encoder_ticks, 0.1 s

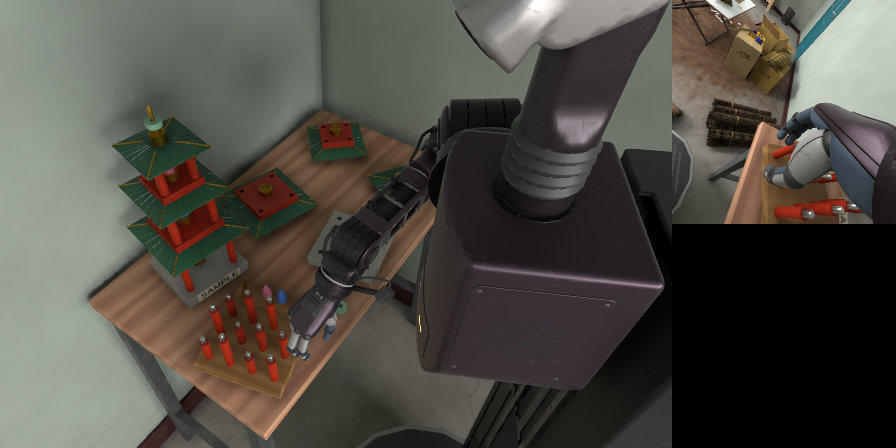R joints -6 53 -43 135 23 -53 12, 268 -100 921, 0 0 -100, 65 76 0, 36, tips 13 17 104, 20 65 105, 5 66 104, -8 34 55, -18 33 49. Torso joints 820. Base. Camera 171 329 1703, 10 -67 -74, -99 -14 0
1975,2648,1558,3587,2305,1444,2188,36,13,17,104,20,65,105,5,66,104,-8,34,55,-18,33,49,820,0,0,2048

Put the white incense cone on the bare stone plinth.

1870,2686,1643,3593,2234,1482,2302,35,12,11,105,20,68,106,5,68,105,-8,34,56,-18,33,50,820,0,0,2048
